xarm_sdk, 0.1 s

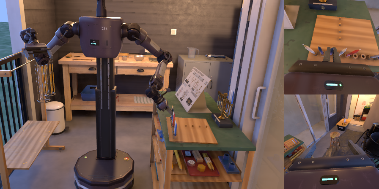R 493 -266 455, 77 54 -34, 58 -81 3, 110. L 331 513 76, 1 70 -71, 100 -2 0, 8. Base. Camera 1841 309 725, -95 0 -33, -2 100 4
right.set_servo_cartesian([492.8, -266.4, 455.3, 175.3, -70.3, 39.8])
right.set_gripper_position(850)
left.set_servo_cartesian([330.5, 512.6, 75.9, -179.9, -44.7, 88.7])
left.set_gripper_position(62)
base.move(0.0, 0.0, 0.0)

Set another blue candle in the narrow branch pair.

right.set_servo_cartesian([492.9, -266.3, 455.4, 175.4, -70.2, 39.8])
left.set_servo_cartesian([331.6, 512.7, 84.2, -179.9, -44.7, 88.6])
left.set_gripper_position(58)
base.move(-0.2, -0.1, 0.0)
